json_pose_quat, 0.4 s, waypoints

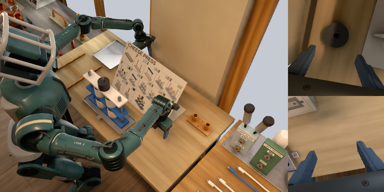R 534 -212 129, -1 -1 -100, 50 -87 0, 75. L 615 337 78, 15 -27 -95, -86 -52 1, 75. Base. Camera 305 -825 1213, 16 60 -78, 97 -25 0
{"right": {"position": [0.534, -0.212, 0.129], "rotation": [0.002, 0.966, 0.257, -0.007], "gripper": 0.075}, "left": {"position": [0.615, 0.337, 0.078], "rotation": [0.084, 0.860, -0.484, 0.134], "gripper": 0.075}, "base": [0.000, 0.000, 0.000]}

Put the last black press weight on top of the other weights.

{"right": {"position": [0.534, -0.211, 0.129]}, "left": {"position": [0.631, 0.321, 0.062], "rotation": [0.086, 0.855, -0.492, 0.140]}}
